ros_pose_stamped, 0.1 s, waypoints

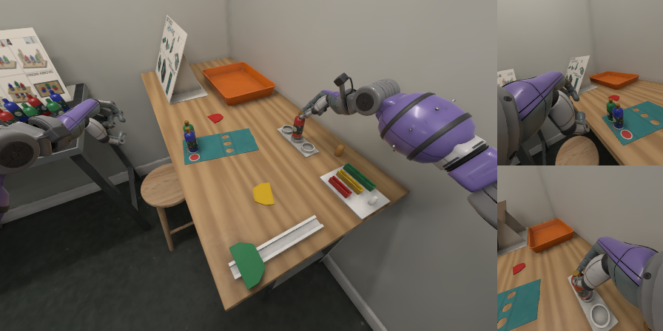R 670 -299 921, 32 60 -73, 88 -47 0, 2, tips 15 34 124, 16 58 126, 7 44 65, -10 42 57. L 622 214 973, 39 -46 -80, -91 -5 -42, 15, tips 17 -26 106, 17 -68 108, 6 -44 75, -10 -41 66. Base. Head -11 48. Camera 177 -16 1266, 65 -13 -74, -20 -98 0
right_pose: {position: {x: 0.6697, y: -0.2992, z: 0.9215}, orientation: {x: -0.799, y: -0.478, z: -0.313, w: 0.188}}
right_gripper: {position: 0.0021}
right_thumb: {thumb_x: 0.0149, thumb_y: 0.0337, thumb_z: 0.1242}
right_index: {index_x: 0.0161, index_y: 0.0576, index_z: 0.1260}
right_middle: {middle_x: 0.0068, middle_y: 0.0440, middle_z: 0.0647}
right_ring: {ring_x: -0.0100, ring_y: 0.0418, ring_z: 0.0569}
left_pose: {position: {x: 0.6218, y: 0.2144, z: 0.9727}, orientation: {x: 0.650, y: -0.689, z: 0.318, w: 0.018}}
left_gripper: {position: 0.0149}
left_thumb: {thumb_x: 0.0167, thumb_y: -0.0259, thumb_z: 0.1064}
left_index: {index_x: 0.0173, index_y: -0.0680, index_z: 0.1078}
left_middle: {middle_x: 0.0060, middle_y: -0.0436, middle_z: 0.0746}
left_ring: {ring_x: -0.0101, ring_y: -0.0406, ring_z: 0.0658}
base: {forward: 0.0000, left: 0.0000, turn_left: 0.000}
head: {pan: -0.200, tilt: 0.839}

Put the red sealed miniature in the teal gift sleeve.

right_pose: {position: {x: 0.6575, y: -0.1703, z: 0.9504}, orientation: {x: -0.798, y: -0.478, z: -0.313, w: 0.188}}
right_gripper: {position: 0.0000}
right_thumb: {thumb_x: 0.0171, thumb_y: 0.0493, thumb_z: 0.1188}
right_index: {index_x: 0.0188, index_y: 0.0406, index_z: 0.1187}
right_middle: {middle_x: 0.0068, middle_y: 0.0450, middle_z: 0.0629}
right_ring: {ring_x: -0.0100, ring_y: 0.0430, ring_z: 0.0555}
left_pose: {position: {x: 0.6215, y: 0.2145, z: 0.9735}, orientation: {x: 0.650, y: -0.689, z: 0.319, w: 0.018}}
left_gripper: {position: 0.0155}
left_thumb: {thumb_x: 0.0168, thumb_y: -0.0256, thumb_z: 0.1064}
left_index: {index_x: 0.0172, index_y: -0.0681, index_z: 0.1078}
left_middle: {middle_x: 0.0059, middle_y: -0.0436, middle_z: 0.0750}
base: {forward: 0.0000, left: -0.0002, turn_left: 0.000}
head: {pan: -0.193, tilt: 0.837}
